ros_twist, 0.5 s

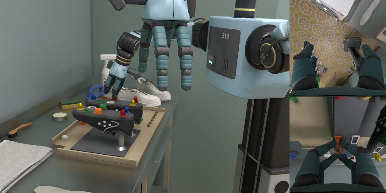R 431 -303 1082, 30 -15 -94, 45 89 0, 5, tips 18 -10 130, 19 11 130, -19 6 129, -19 -7 129. L 431 388 1312, 0 0 -100, 0 -100 0, 112, tips 19 66 131, 19 -66 131, -19 -66 131, -19 66 131. Base. Camera 574 853 1413, -23 -93 -28, -97 23 3

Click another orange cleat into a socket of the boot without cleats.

right_twist: {linear: {x: -0.001, y: 0.000, z: 0.006}, angular: {x: 0.00, y: 0.00, z: 0.00}}
right_gripper: {position: 0.014}
right_thumb: {thumb_x: 0.000, thumb_y: -0.019, thumb_z: 0.003}
right_index: {index_x: 0.000, index_y: 0.026, index_z: 0.007}
right_middle: {middle_x: 0.000, middle_y: 0.018, middle_z: 0.005}
right_ring: {ring_x: 0.000, ring_y: -0.019, ring_z: 0.005}
left_twist: {linear: {x: -0.001, y: 0.000, z: 0.000}, angular: {x: 0.00, y: 0.00, z: 0.00}}
left_gripper: {position: 0.112}
left_thumb: {thumb_x: 0.000, thumb_y: 0.000, thumb_z: 0.000}
left_index: {index_x: 0.000, index_y: 0.000, index_z: 0.000}
left_middle: {middle_x: 0.000, middle_y: 0.000, middle_z: 0.000}
left_ring: {ring_x: 0.000, ring_y: 0.000, ring_z: 0.000}
cmd_vel: {linear: {x: 0.000, y: 0.000}, angular: {z: 0.000}}
